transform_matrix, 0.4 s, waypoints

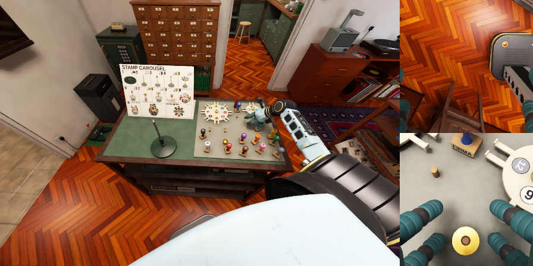R 484 -550 44, 57 6 -82, 12 -99 1, 42, tips 19 -29 131, 19 29 131, -19 30 131, -19 -30 131. L 292 449 399, 0 0 -100, 0 -100 0, 112, tips 19 66 131, 19 -66 131, -19 -66 131, -19 66 131. Base. Head -26 52. Camera 119 -33 622, 55 -27 -79, -44 -90 0
right matrix: 0.812 0.116 0.571 0.484 0.100 -0.993 0.061 -0.550 0.575 0.007 -0.818 0.044; gripper: 0.042; thumb: 0.019 -0.029 0.131; index: 0.019 0.029 0.131; middle: -0.019 0.030 0.131; ring: -0.019 -0.030 0.131
left matrix: 1.000 -0.002 -0.005 0.292 -0.002 -1.000 0.003 0.449 -0.005 -0.003 -1.000 0.399; gripper: 0.112; thumb: 0.019 0.066 0.131; index: 0.019 -0.066 0.131; middle: -0.019 -0.066 0.131; ring: -0.019 0.066 0.131
base: 0.000 0.000 0.000
head: -0.451 0.916

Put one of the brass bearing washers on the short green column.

right matrix: 0.812 0.116 0.572 0.484 0.100 -0.993 0.059 -0.549 0.575 0.009 -0.818 0.033; gripper: 0.041; thumb: 0.019 -0.026 0.131; index: 0.019 0.027 0.131; middle: -0.019 0.027 0.131; ring: -0.019 -0.027 0.131
left matrix: 1.000 -0.002 -0.005 0.292 -0.002 -1.000 0.002 0.449 -0.005 -0.002 -1.000 0.399
